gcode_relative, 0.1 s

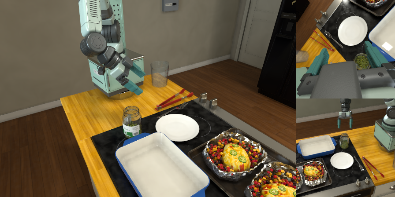R 405 -126 258, 32 62 -72, 71 -66 -26, 94. Camera 990 -536 611, -68 52 -52, 62 78 -2

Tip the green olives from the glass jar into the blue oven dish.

G91 G1 X-2.1 Y-10.8 Z-10.0 A2.2 B-2.2 C2.6 S94.0
